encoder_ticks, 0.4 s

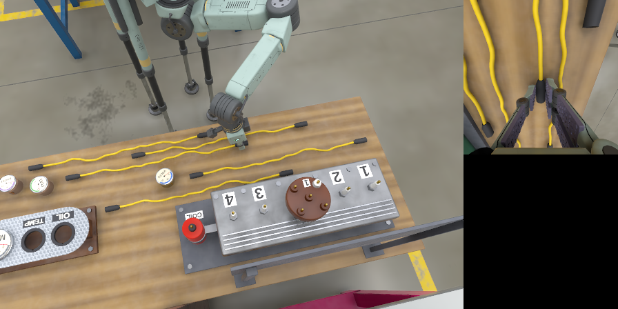R joints -47 106 88 115 82 92 44, 670 -55 23, 7 16 -98, -92 39 0, 17. Torso joints 567. Base. Camera 1036 -333 1022, -32 21 -92, 57 82 -1
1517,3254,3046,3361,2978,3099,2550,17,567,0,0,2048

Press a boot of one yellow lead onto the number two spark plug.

1450,3269,2954,3363,2942,3074,2494,0,567,0,0,2048
